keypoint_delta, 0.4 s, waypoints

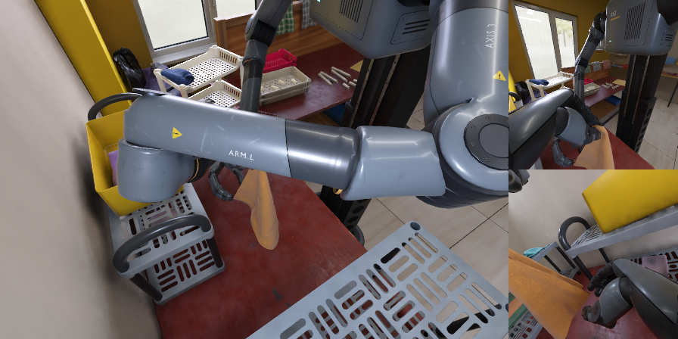R -69 564 417, 56 41 -72, -81 9 -58, 28, tips 17 25 123, 26 69 125, 6 69 125, -15 70 121. L -19 361 342, 61 78 16, 9 13 -99, 0, tips 15 -39 124, 24 -52 126, 6 -45 123, -13 -47 121. Base. Camera 743, -2 75 66, 100 3 0

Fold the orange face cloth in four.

R515501496497500498504499504t500500500i500500500m500501500r500500500 L500500500t504479492i499515494m500502499r500500500 B500500500
